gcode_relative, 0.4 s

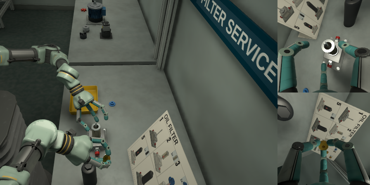R 548 -211 239, 74 0 -67, 67 -12 73, 20, tips 0 -18 145, 16 9 144, -15 8 145. L 526 35 139, 46 -57 -68, -78 -63 0, 88, tips 0 52 147, 45 -26 146, -45 -26 147. Base. Camera 521 -607 931, 20 70 -68, 98 -19 10

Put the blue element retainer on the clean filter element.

T1 G91 G1 X0.0 Y0.0 Z0.0 A0.0 B0.0 C0.0 S5.2
T2 G91 G1 X8.9 Y53.9 Z40.8 A3.7 B5.9 C2.9 S87.9
